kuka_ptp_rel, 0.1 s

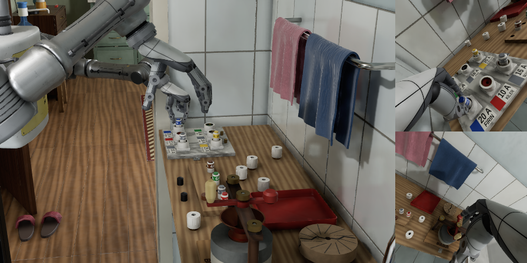R joints 68 81 -31 114 -99 92 -133, 536 -289 1168, 0 0 -100, 100 0 0, 104, tips 9 -10 133, 25 112 135, 7 113 135, -11 113 131. L joints -16 69 5 122 54 -57 22, 478 526 848, 0 0 -100, -100 9 0, 7, tips 16 -34 134, 17 -65 135, 7 -48 68, -11 -46 60. Torso joints 688. Base. Camera 625 -1321 1492, -4 94 -35, 100 4 0

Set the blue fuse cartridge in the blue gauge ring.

L: GRIP(0.0)
L: SET_thumb({thumb_x 0.0, thumb_y 10.0, thumb_z 4.0})
L: SET_index({index_x -2.0, index_y -9.0, index_z 4.0})
